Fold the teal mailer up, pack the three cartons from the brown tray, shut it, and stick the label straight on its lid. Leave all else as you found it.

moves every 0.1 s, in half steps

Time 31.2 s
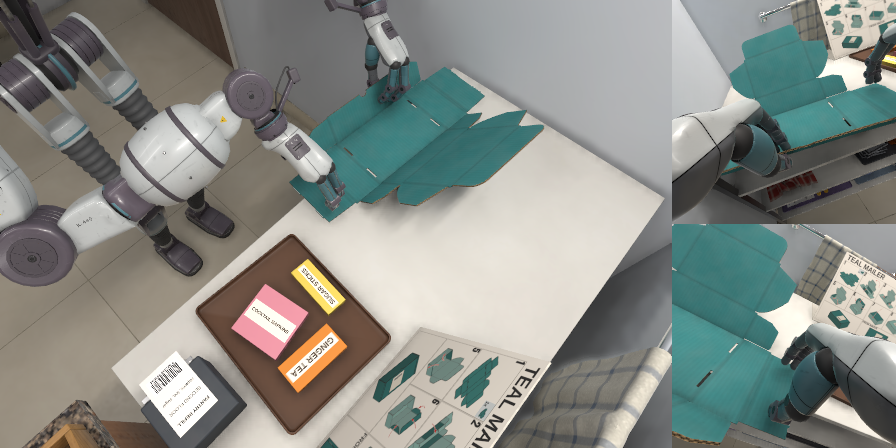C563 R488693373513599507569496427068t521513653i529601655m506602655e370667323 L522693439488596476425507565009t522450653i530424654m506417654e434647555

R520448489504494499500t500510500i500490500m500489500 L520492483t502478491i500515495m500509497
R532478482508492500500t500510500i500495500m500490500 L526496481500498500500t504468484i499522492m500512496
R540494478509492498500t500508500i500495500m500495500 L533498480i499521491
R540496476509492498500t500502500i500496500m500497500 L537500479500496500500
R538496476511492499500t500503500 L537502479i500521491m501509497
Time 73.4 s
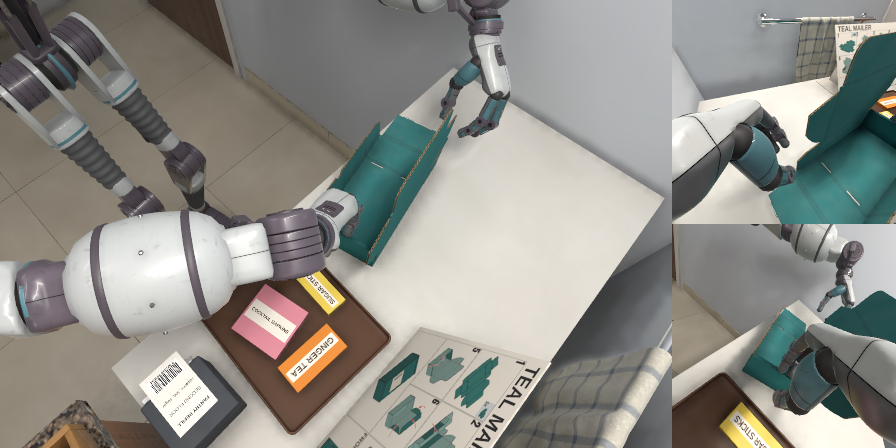C563 R496681335505600500550497586034t521531653i530584655m506585655e377610282 L560674402459586471434493575034t522470653i530415655m506415654e475646501

R500476500495504503500i500505501m500501500e500474492
R500470508498514501500e493472488 L502498499
R498474514502524499500i500500499e485480487
R492494521506532500500i500498499
R494498521508536500500i500498499
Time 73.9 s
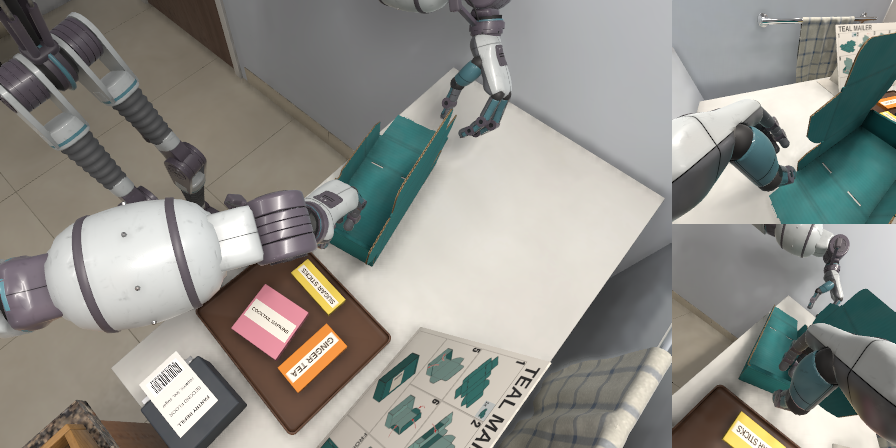C563 R495676337504600500564497577036t521531653i530587655m506586655e374606279 L561674401459586471434493575034t522470653i530415655m506415654e475646501

R496504522508538500500
R496504522508538500500i500499500
R495502524509536498500
R495502524509536498500
R493504523509538498500
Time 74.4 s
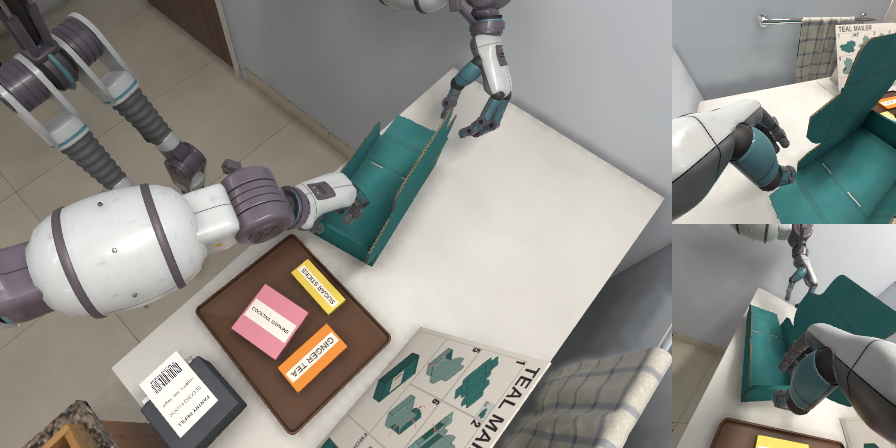C563 R494677343505600506586492551035t521531653i530586655m506586655e369606277 L561674401459586471434493575034t522470653i530415655m506415654e475646501

R493504523508538500500e488512499
R495504524508536500500e489520501
R495504524506536500500e488530505
R495504524506538500500e487540509
R495502524509538498500e490544512
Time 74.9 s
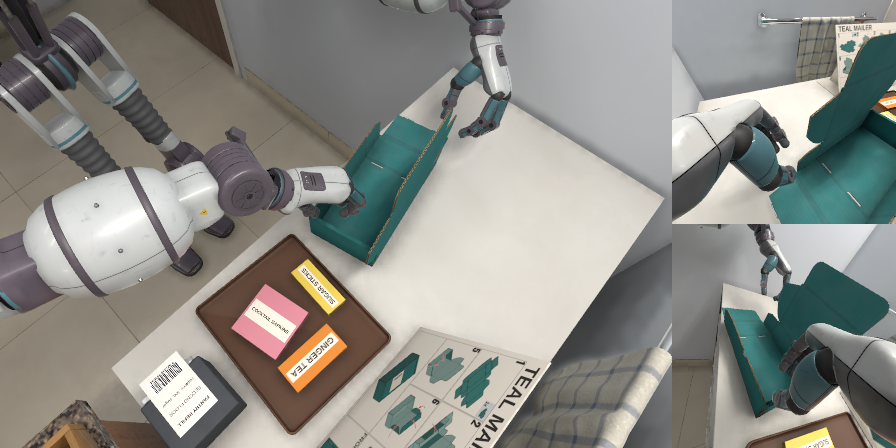C563 R493678349508599511598490518035t521531653i530586655m506586655e366612278 L561674401459586471434493575034t522470653i530415655m506415654e475646501

R495504524509538498500e492546514
R493506523506538500500
R495504524506538500500
R495506526508536500500
R495504526508536500500
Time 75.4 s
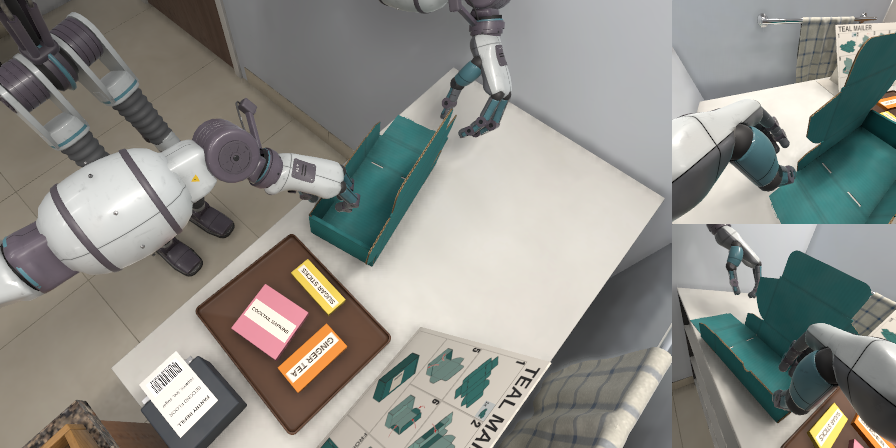C563 R492678356513598516598489483035t521531653i530586655m506586655e365624283 L561674401459586471434493575034t522470653i530415655m506415654e475646501

R493504523506538500500
R493504523506538502500e517538528
R495504526506536502500e521534529
R495504526506536500500e522536531
R495506526506534500500e522536533
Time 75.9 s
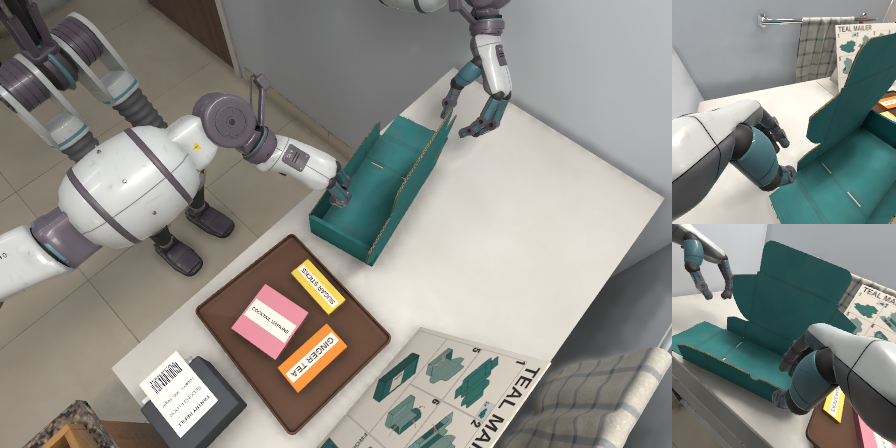C563 R491679362519597518587492451035t521531653i530586655m506586655e368634290 L561674401459586471434493575034t522470653i530415655m506415654e475646501

R496504515504522501500
hold
R500502500499502502500
hold
hold
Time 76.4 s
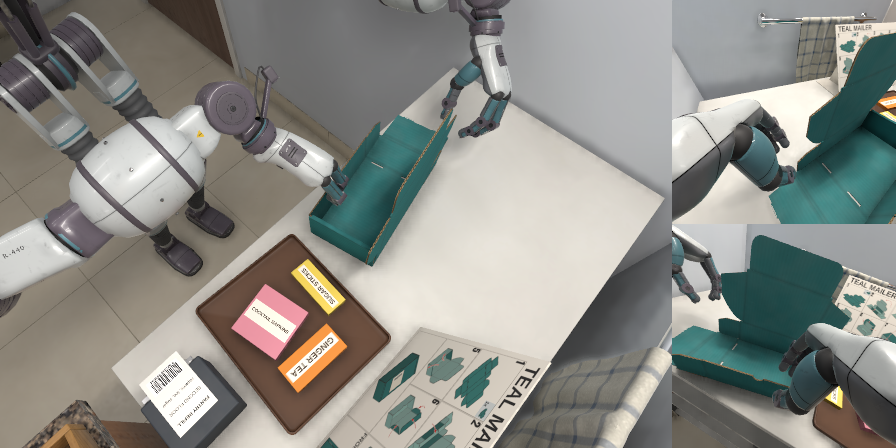C563 R490679364521596517581493442035t521531653i530586655m506586655e370637293 L561674401459586471434493575034t522470653i530415655m506415654e475646501

hold
hold
R499500502
hold
R499502502
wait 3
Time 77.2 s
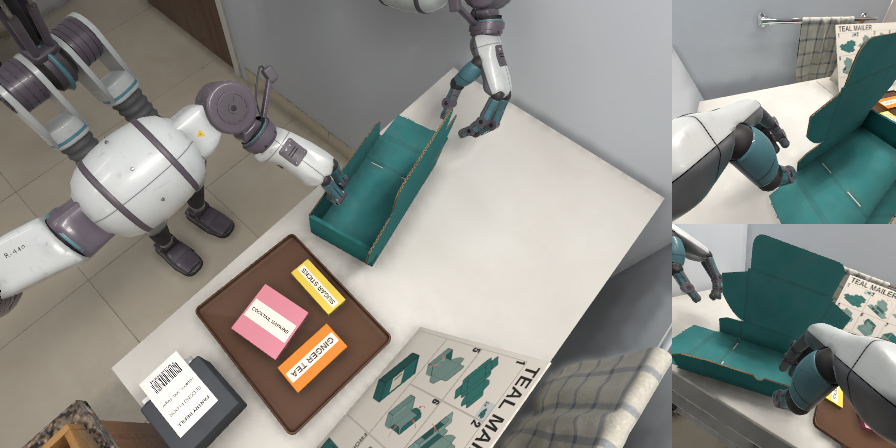C563 R490679364521596517581493442035t521531653i530586655m506586655e371638293 L561674401459586471434493575034t522470653i530415655m506415654e475646501

R505520497i500499500m500499500
R509540496t500502500m500498500
R509554498t500505500i500495500m500494500
R505552497e493516509
R501544498t500504500i500495500m500494500
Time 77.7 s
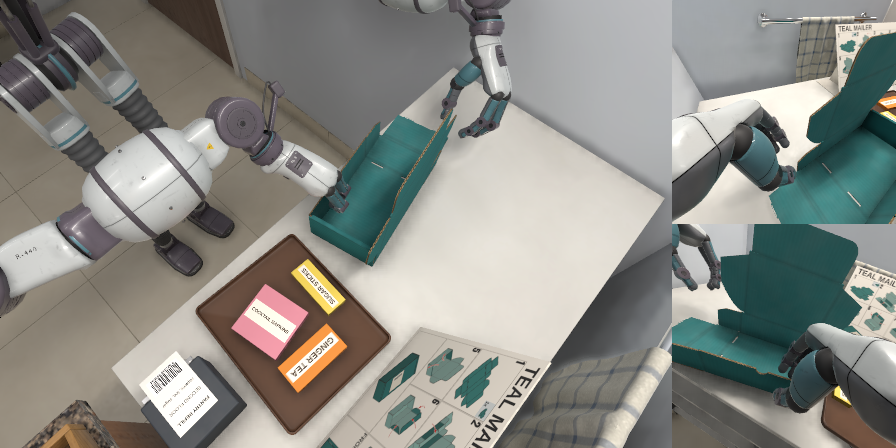C563 R492689364520596517581493442026t521535653i530581655m506581655e370641295 L561674401459586471434493575034t522470653i530415655m506415654e475646501

R501532498t500504500i500495500m500494500
R500518500t500504500i500495500m500494500
Rt500504500i500495500m500494500
Rt500504500i500495500m500494500
Rt500504500i500495500m500494500
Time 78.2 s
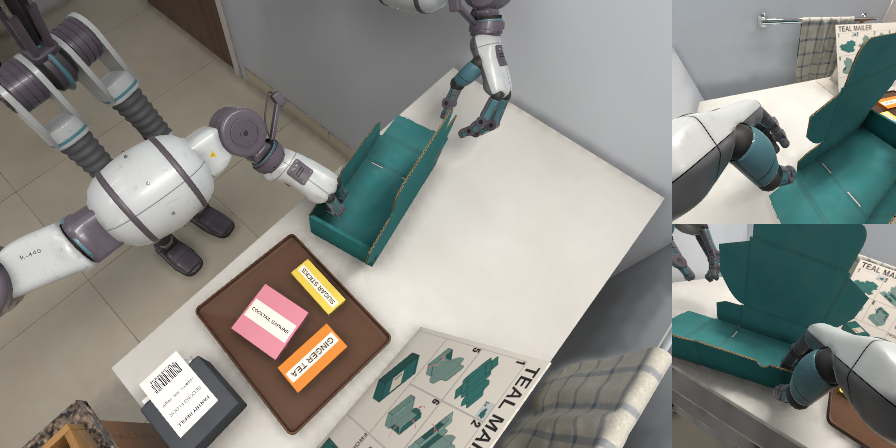C563 R492693364521596517581493442012t521540653i530574655m506572655e369643296 L561674401459586471434493575034t522470653i530415655m506415654e475646501

Rt500504500i500495500m500494500
Rt500504500i500495500m500494499
Rt500505500i500494500m500500499
Rt500501500i500496500m500499500 L500502500
R506494502500502500500t501512496i500492497m501494498 L505508497
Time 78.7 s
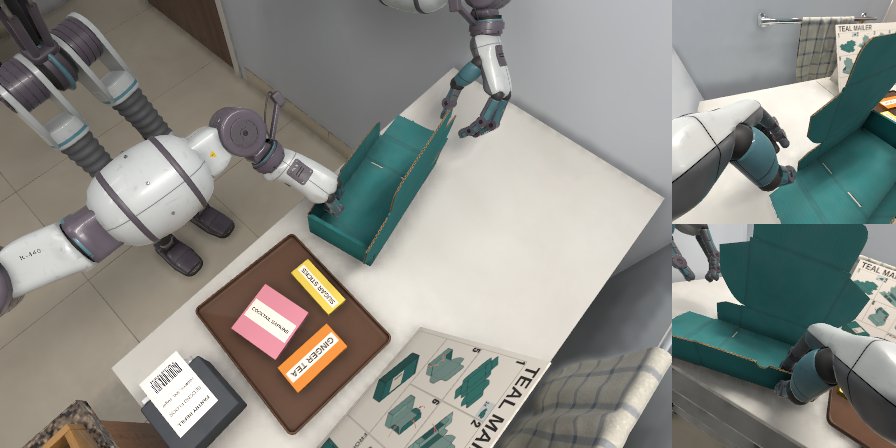C563 R492693364521596517581493442002t521545654i530566655m506568655e369643296 L561674401459586471434493575034t522470653i530415655m506415654e475646501

R512490503500508500500t503525490i499485493m501488495 L509516492
R514494510500514500500t504534484i499480489m501486493 L513520489
R513504514500516500500 L516524488
R507514510498512499500t504534485i500479490m501486493 L516524488
R503522503t505533485e507506510 L514524487
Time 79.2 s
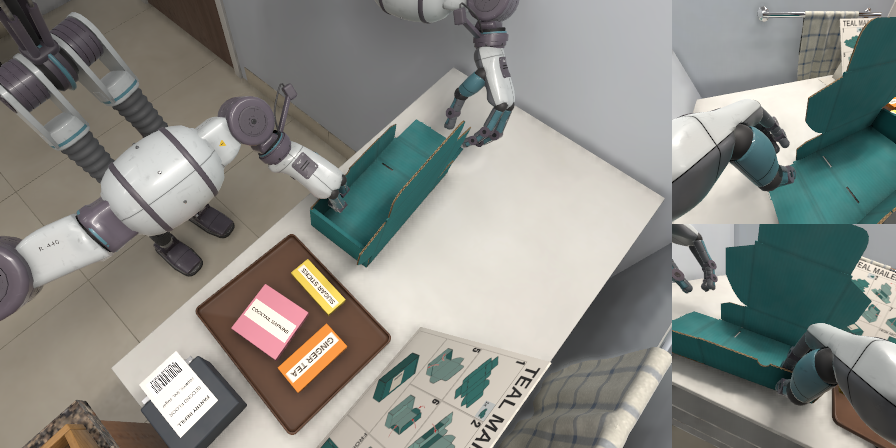C563 R495693365522596515575493434000t521548652i528565653m506565655e373646301 L564680399458586471434493575034t522470653i530415655m506415654e477646496

R499526502 L514524487
R498532499 L514524487
R498534499501500502500 L510520493
hold
hold
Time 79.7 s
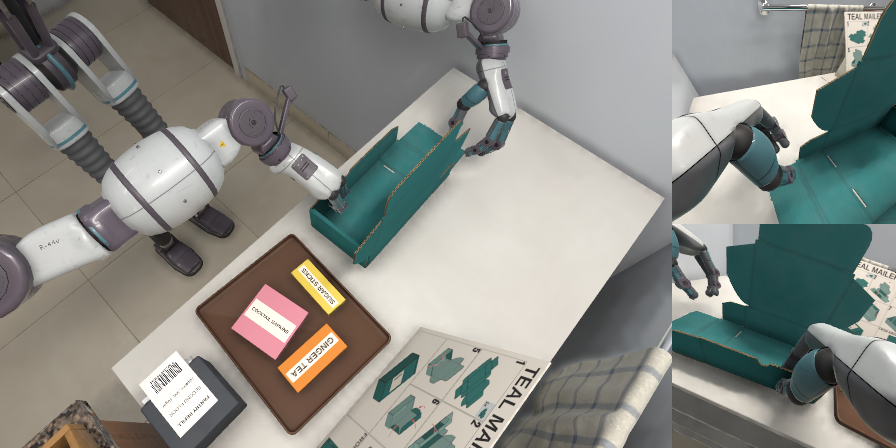C563 R495694366524596515575492434000t521548652i527565654m507565654e373646301 L566684397459586471434493575034t522470653i530415655m506415654e477646491

hold
hold
hold
L507500498
L509498496
hold
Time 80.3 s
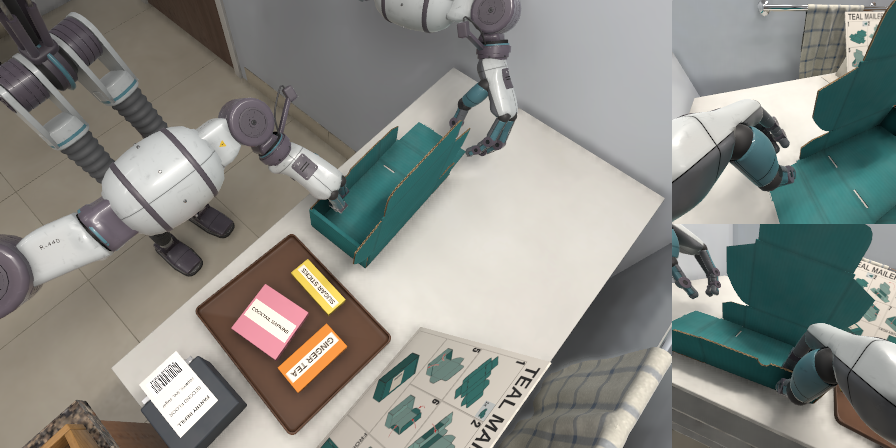C563 R495694365524596515575492434000t521548652i527565654m507565654e373646301 L567684397459586471434493574034t522470653i530415655m506415654e477646491

hold
L504502499
hold
L505508491500502500500
L503526474500506500500
L499540458500508500500
L492542454500506500500
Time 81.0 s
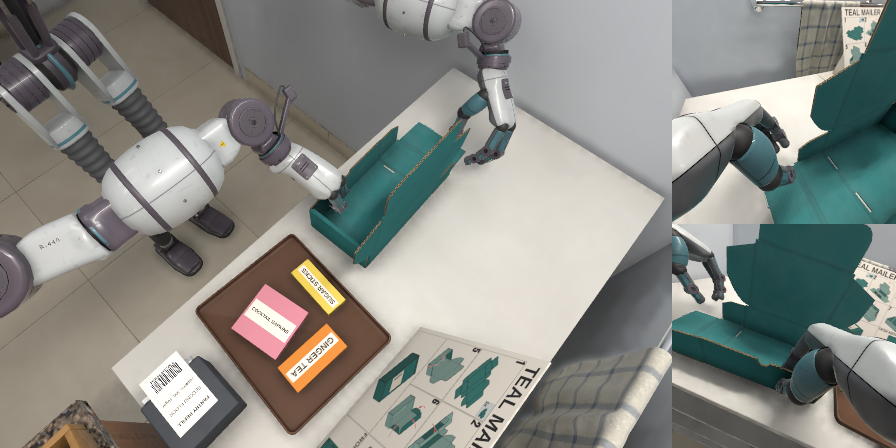C563 R495694365524596515575492434000t521548652i527565654m507565654e373646301 L566688392458586472436493577034t522470653i530415655m506415654e478646486

L485530458500504500500
L471518471501502498500
L462508487498502493500
L457504511495500488500
L455504527493500481500
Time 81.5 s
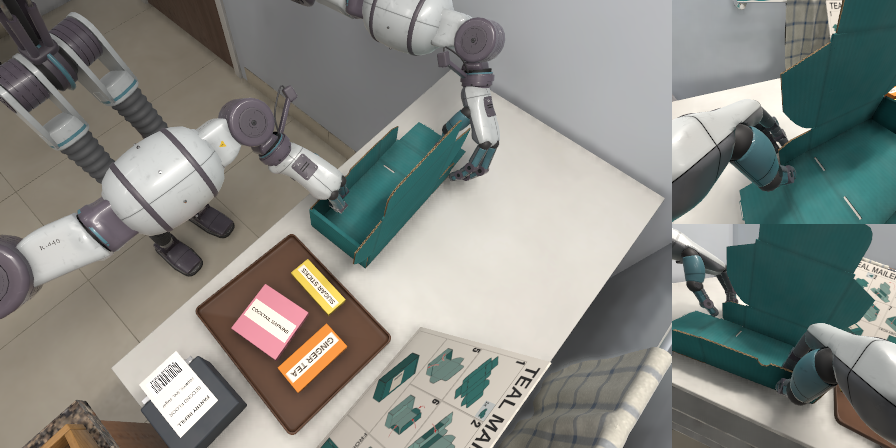C563 R495694365524596515575492434000t521548652i527565654m507565654e373646301 L558692387461588472438497578034t522470653i530415655m506415654e473652489

L450502523489500472500
L445502511488498468500
L444502499491496466500
L448502487493496465500
L452502478493494465500
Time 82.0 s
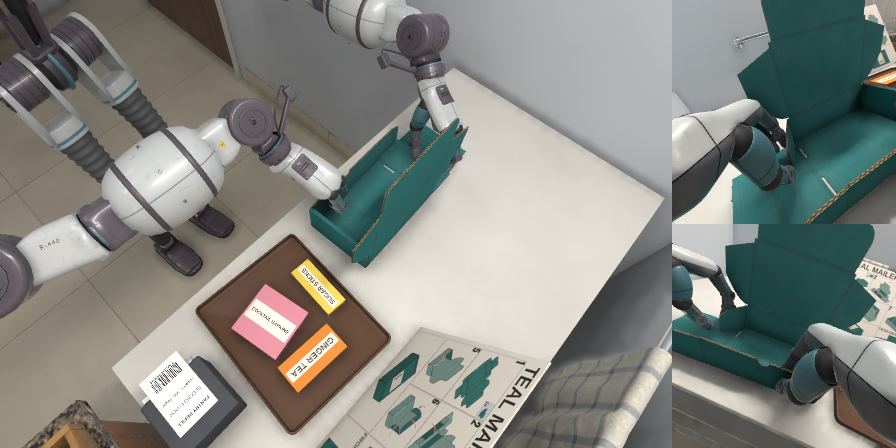C563 R495694366524596515575492434000t521548652i527565654m507565654e373646301 L545692389490593465439521576035t522470653i530414655m506415654e457663508

L458502471493490465500i500501499
L463504462493488467500
L471504454493486467500i500501499
L482506445494484471500
L494506442495484476500i501499500
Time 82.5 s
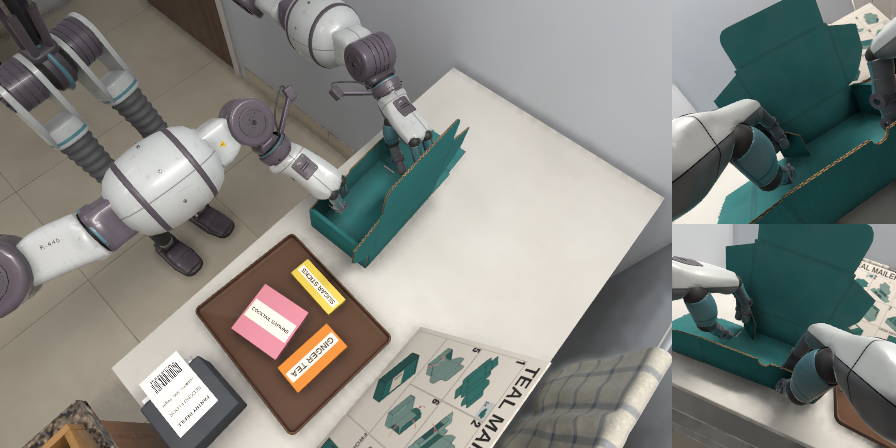C563 R495694365524596515575492434000t521548652i527565654m507565654e373646301 L537692379521589461440544567034t522470653i529417654m506415654e439675505

L504506449497486482500i501499501
L508500465499490489500t500503500i500495501m500496500
L504488487502494494500m500494501
L499468504i500497500m500493501
L493448517m500495501
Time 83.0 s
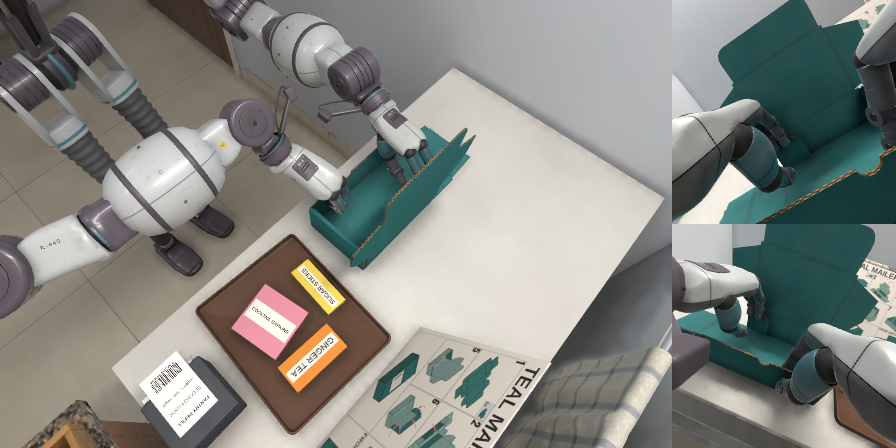C563 R495694365524596515574492434000t521549652i527565654m507565654e373646301 L537689373533586462440550562040t521472653i530412654m506411655e432681495

L485436531501502502500m500499500
L476444554503508505500m500501500
L468462576504510507500m500502500
L459486592504512509500
L451510598503512511500
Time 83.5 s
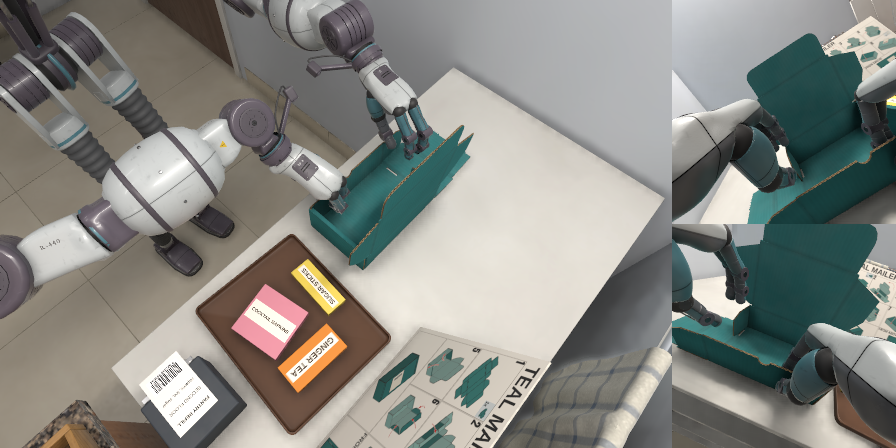C563 R495694365524596515574492434000t522549652i527565654m507565654e373646301 L528676389527588462442547566041t522472653i530412654m506411655e434675514

L449528600503512511500
L446542595505512510500
L450554588505512510500
L461560572504510509500
L484556548504508509500
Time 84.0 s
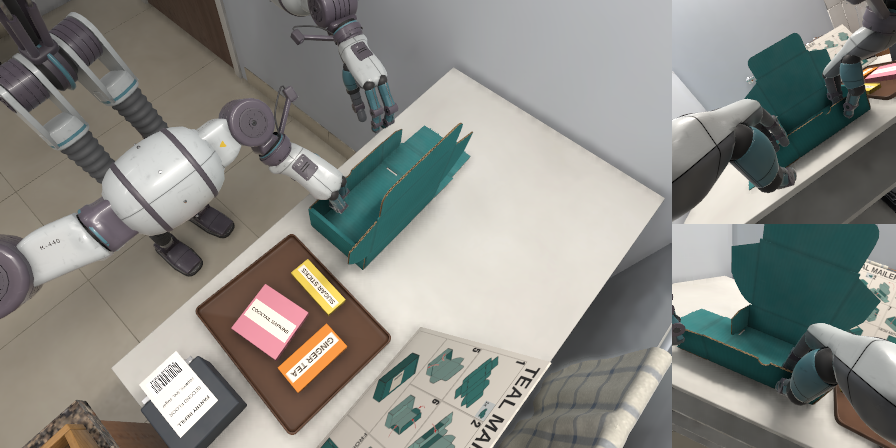C563 R495694365524596515575492434000t522549652i527565654m507565654e373646301 L514686412517591463445540573041t522472653i530412654m506412655e426662543

L510546522502506507500
L540528499501504504500
L554518484501502502500e539502474
L557512477503500503500
L551510469503498505500
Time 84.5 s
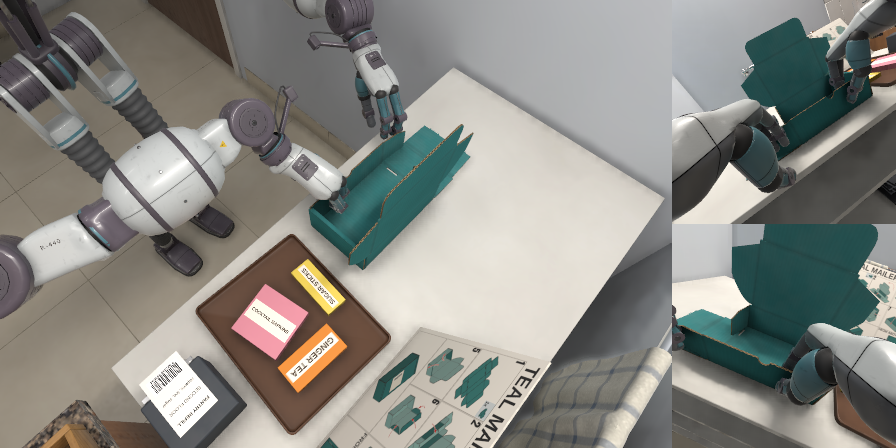C563 R495694365524596515574492434000t522549652i527565654m507565654e373646301 L522693412513592464446537576040t522472653i530412654m506412655e433660542

L540504455505494510500
L526502447508490515500m500499500
L510500443513486520500
L497498445516484525500t500498500i500501500m500503500
L485496450517482528500t500496500i500504500m500505500
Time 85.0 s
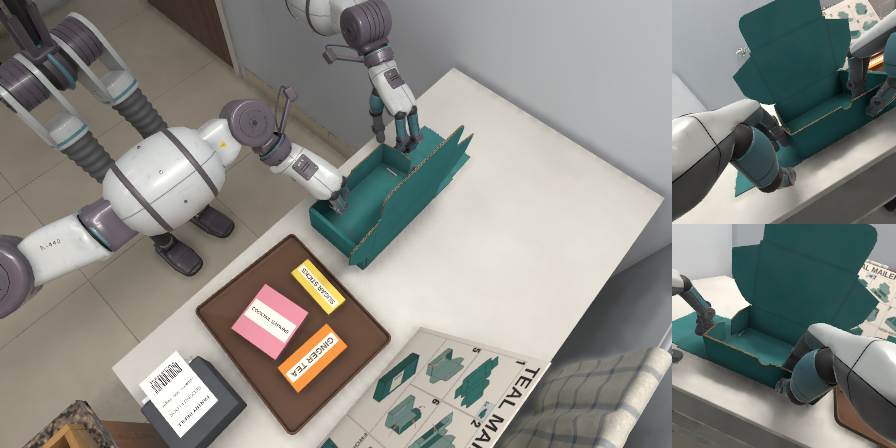C563 R495694365524596515574492434000t522549652i527565654m507565654e373646301 L527693400501596472435522573039t522472653i530413654m506412655e442666524

L481494459516484525500t500496500m500505500
L482496470511486520500t500496500i500503500m500503500
L485498479508490515500t500496499m500502499
L487500482505492512500t501487497i500507498m500504498
L488500484504492509500t502480495i500512497m500507498
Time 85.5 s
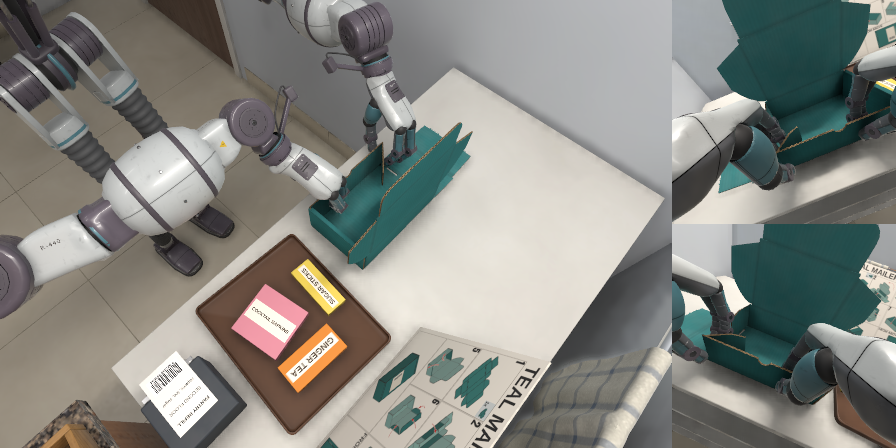C563 R495694365524596515575492434000t522548652i527565654m507565654e373646301 L522692393487597480425504566025t522464652i530419654m506419654e446669513

L493500490t503473491i500518494m500509497
L497502495503498503500t502477491i500516494m500508497
L501502496501500502500t503478491i499515495m500509498
hold
Lt504479492i499516495m501506499
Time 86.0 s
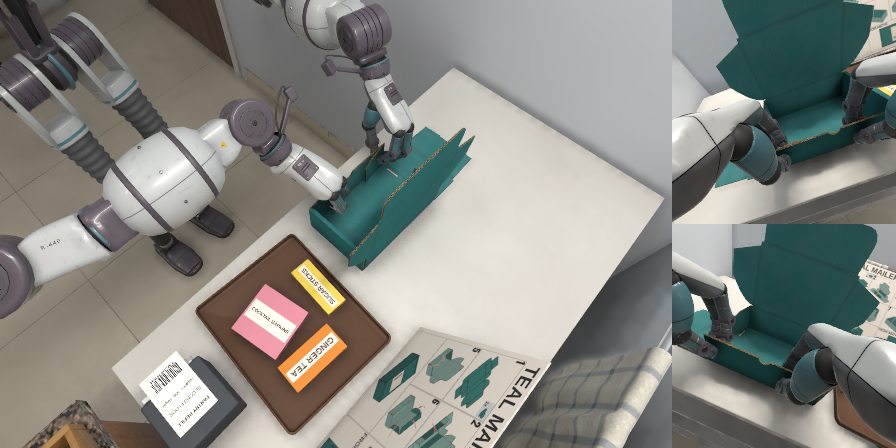C563 R496694365524596515574492434000t522549652i527565654m507565654e373646301 L520692392485597481423500564000t521450649i529429652m506430651e446669511

Lt504477490i500517494m501507498
Lt505476490i500518494m501507498
Lt505477491i500517494m500507498
Lt504479492i500515494
Lt504482493i501513495m500505498
Lt504486495i501510496m500504498
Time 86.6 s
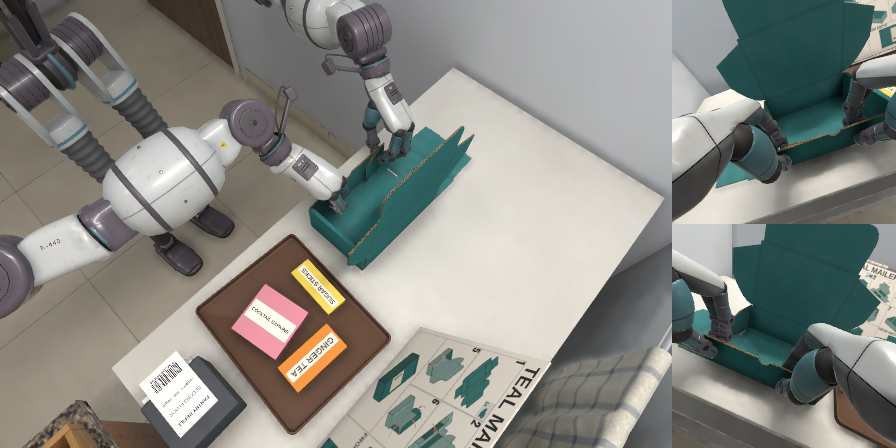C563 R496694365524596515574492434000t522549652i527565654m507565654e373646301 L520691392485597481423500564000t522451650i530430653m506431652e447669511

Lt503490497i500507498m500503499
Lt502494498i500504498m500502499
L501504498t500498500i500501500m500501500
Lt500500499i500499500m500499500
L501502498
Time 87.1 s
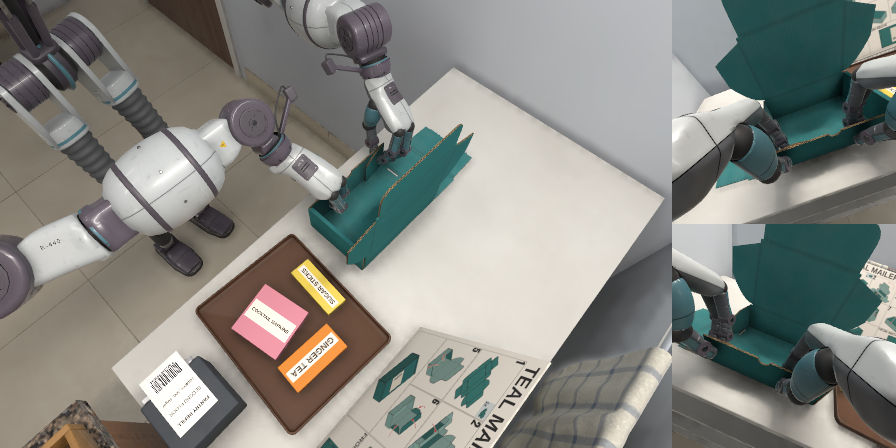C563 R495694365524596515574492434000t522549652i527565654m507565654e373646301 L520691392485597481423500564003t521453651i530429653m506430653e447669511

L502500499t500500499i500499500m500499500
L502494499m500499500
L506482502t500503500i500496500m500496500
L509460505t500511501i500490500m500491500
L517444513499498502500t501518502i500484500m500487501
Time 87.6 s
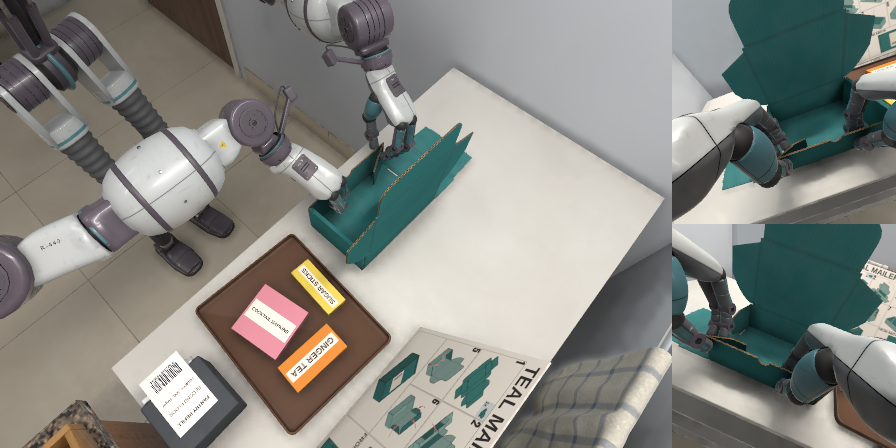C563 R495694365524596515574492434000t522549652i527565654m507565654e373646301 L521685393485597481423500564019t521460651i530420654m506423653e448668511

R497528503 L532448528498494506500t500517502i500481500m500486501
R497522503 L546464544497490510500t500513501i500486500m500487501
R497516503 L559480556496488513500t500510501i500492501m500489501
R498510501 L567488565494486515500i500499501
R497504503 L568492569493486517500
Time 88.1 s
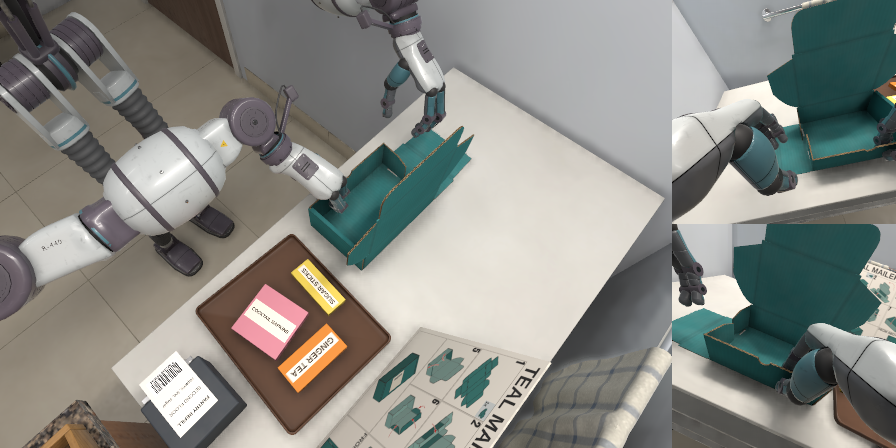C563 R495694365523596515575492434000t522548652i527565654m507565654e373646301 L534676406477594475417495556055t521479653i530403655m506405655e453662515

R498494501503500505500 L566496569493484517500
R504478495506500508500 L565500564494484515500
R514462487509500511500e518470487 L564512560496484515500
R520452481513500514500e525460484 L565530556496486515500
R526448476516500517500 L559546548496486513500
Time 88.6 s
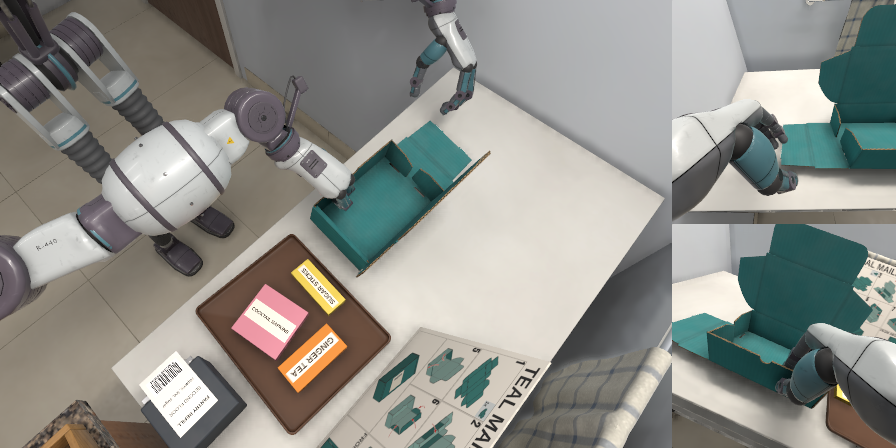C563 R498685363515596522575504434000t522548652i527566654m507564654e377641299 L551679422467588466412485545055t521479653i530404655m506405655e457658518

R531448471517500520500 L543556533497488510500
R529452473516500517500 L521562514498492506500
R524462476513500514500 L497560495
R515478485508500509500 L482550482
R502498499500500500500 L476534476
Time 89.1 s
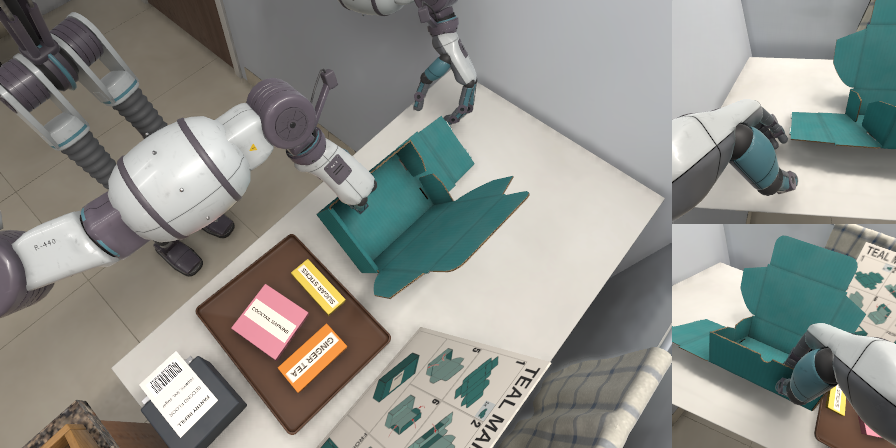C563 R503675358503594533573520435000t522549652i526566654m507564654e383634298 L553692422466586463411482541055t521479653i530404655m506405655e455661515

R488518511493500494500 L477522477
R475538522489500488500i502476489e477520500 L484512485
R469550529484500483500e470528502 L490504491
R468556530483500480500 L493502494
R473560528484500483500 L493504494
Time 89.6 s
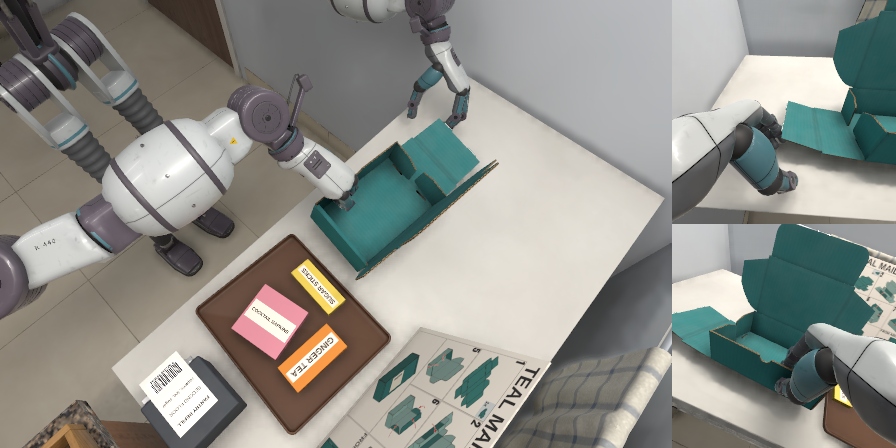C563 R497686363515597521575503433000t523548652i530566655m507564654e378639298 L550694419466587463410482540055t521480653i529403655m506405655e452663514

R479560523486500484500 L493504494i501501500
R482556518489498487500
R489550509e485520508 L495502496i501502500
R497538503e495510505 L497502497
R498532501499500502500t502533484m500489494e498508506
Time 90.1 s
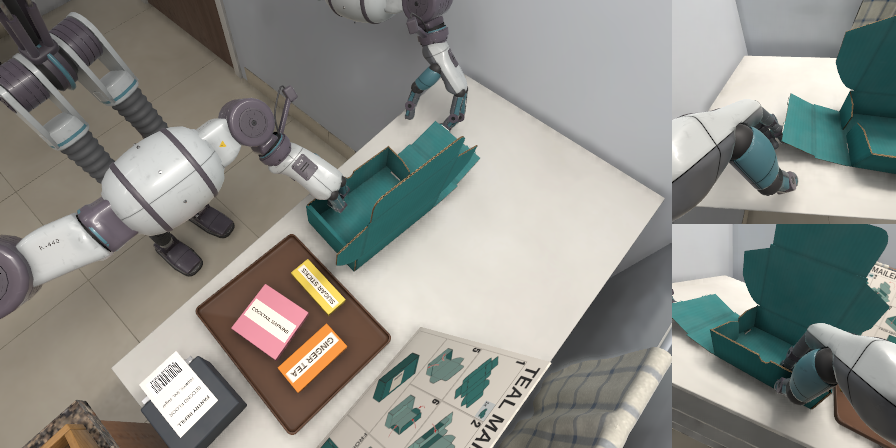C563 R495694365524596515575492434000t524548652i530566654m507563654e373645301 L549694418466587463410482541055t521480653i530404655m506405655e452663514

hold
hold
hold
hold
L504492493496514493500i500501500
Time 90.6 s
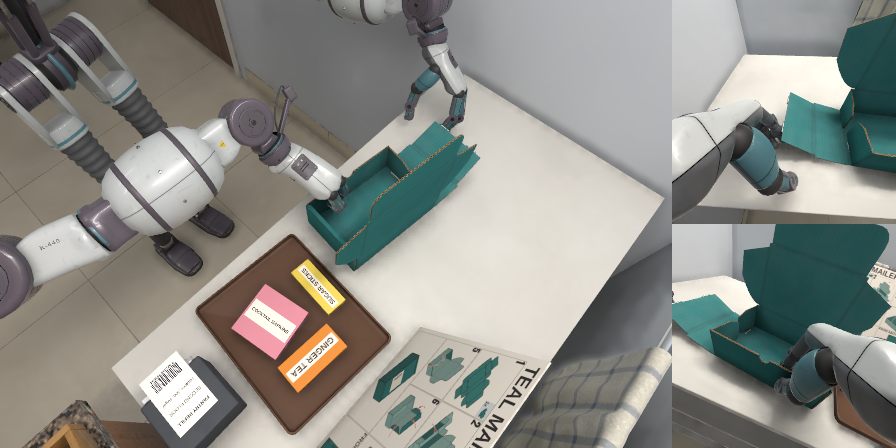C563 R495694365524596515575492434000t524548652i530566654m506563654e373646301 L549694418466587463411483541055t521480653i530404655m506405655e452664514

L508484488492526485500
L511478484489532480500
L509478484489532480500
L509480484489532480500
L506482485491532481500
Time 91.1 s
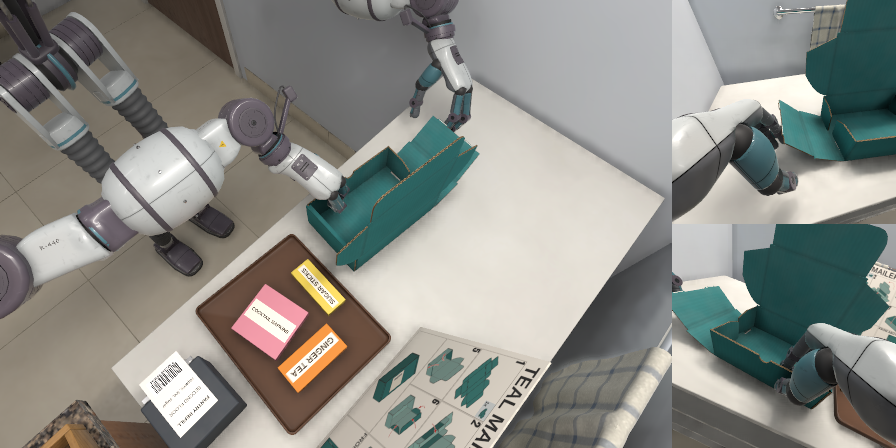C563 R495694365524596515574492434000t524548652i530566654m506563654e373646301 L550689415472589464425502566055t521480653i530405655m506405655e454662514

L504482487491530481500
L499480487489530480500i500499500e503502490
L499482487489530480500
L499482487489530480500
L498482485491530481500
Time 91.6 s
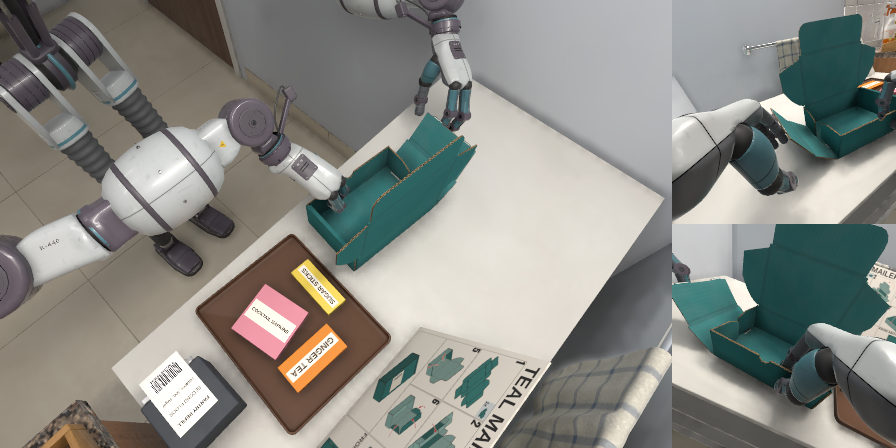C563 R495694365524596515575492434000t524548652i530566654m506563654e373646301 L550683412479591463448522583055t521480653i530405655m506405655e456662512

L497484480493532481500i500499500
L498486479493532481500i500499499
L498486479493532481500
L496486476492532483500i500499500
L497488474494532484500
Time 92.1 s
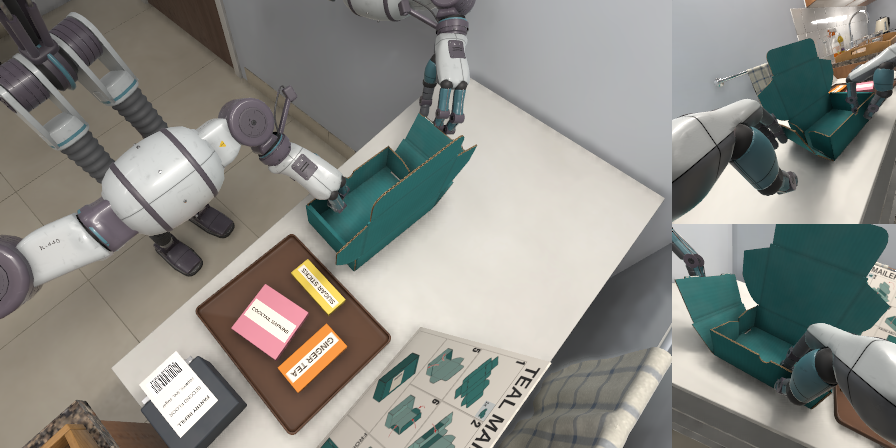C563 R495694365524596515574492434000t524548652i530566654m506563654e373646301 L548679406484591462479534591055t521480653i530404654m506405655e460660507

L496490472495532482500
L494490469495532482500
L494492469497532482500
L497492468497534482500
L495494465497534482500
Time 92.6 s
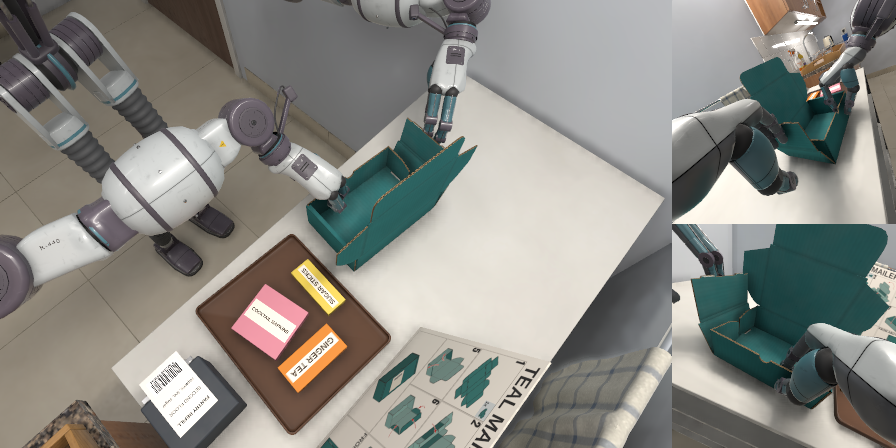C563 R495694365524596515574492434000t524548652i530566654m506563654e373646301 L546676398489592462513539591055t521480653i530404654m506405655e466657499

L495494465497532480500
L497496466497532480500
L497496466497532482500
L496496463499532483500
L496496462501532482500
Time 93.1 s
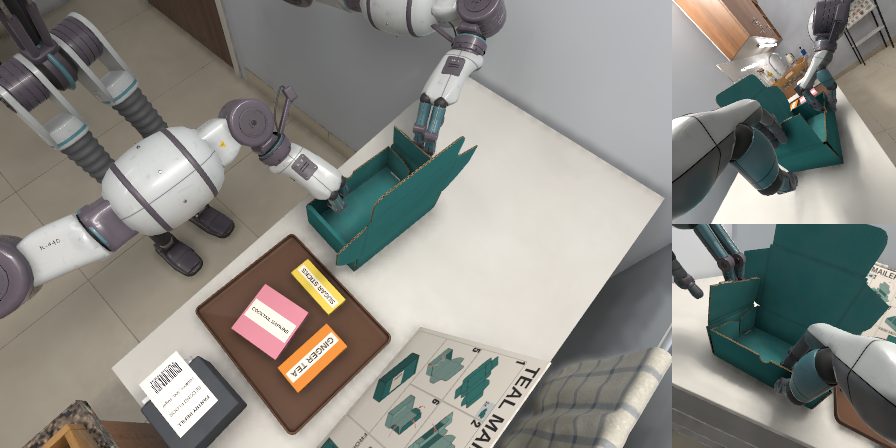C563 R495694365524596515574492434000t524548652i530566654m506563654e373646301 L545674390495592462546536581055t521480653i530404654m506405655e472653489

L496496462501534482500i501499501
L496498462501534484500
L494502457503532482500
L490506454505530483500m500499500
L486516454503522488500i500496500
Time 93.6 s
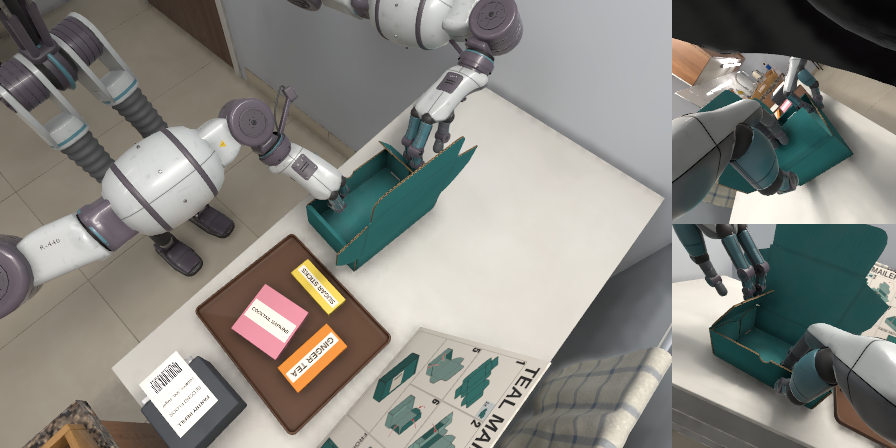C563 R495694365524596515574492434000t524548652i530566654m506563654e373646301 L542673379499593464572525564054t521480653i531407655m506404655e478647478

L485524458504514495500i499496500
L485534466503506497500i499495500
L487538473503500497500t500498500i499499500m500502500
L488546482503496497500
L491544487505496495500i500502500
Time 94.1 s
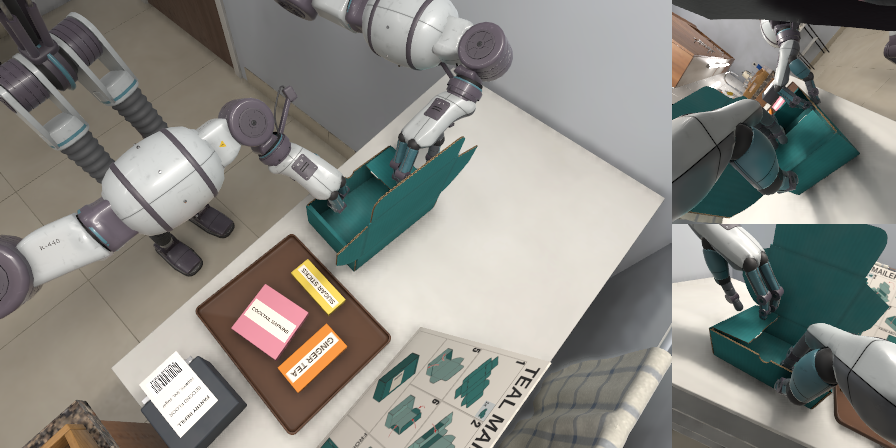C563 R495694365524596515574492434000t524548652i530566654m506563654e373646301 L538682372501594467575521563053t522478653i529405655m506405655e477649472

L496544493506498493500t500496500i500504500m500504500
L501540496506498493500t500493499i500504499m500502499
L504536501505498495500t501482497i500511498m500506499
L503530503504498495500t502477495i500514497m500507498
L503526503504498495500t502482496i500512498m500505499
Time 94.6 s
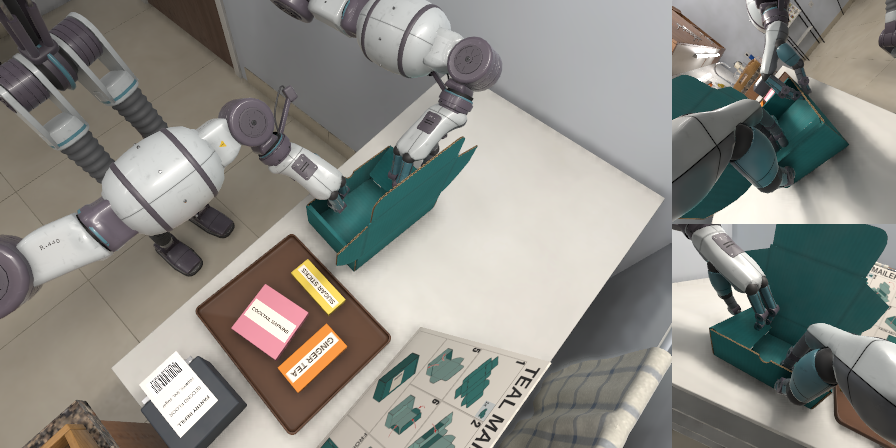C563 R495694365524596515575492434000t524548652i530566654m506563654e373646301 L539690373508595471575514565034t520468652i529415653m506413653e475651473

L502526501505498495500t503481496i500511498m500506499
L502524499507496496500t504482496i500510498
L501524498509490492500t504482496i500509498m500505499
L499522498512484487500t505482495i500509498m500505499
L499520498515480485500t505481495i500508498
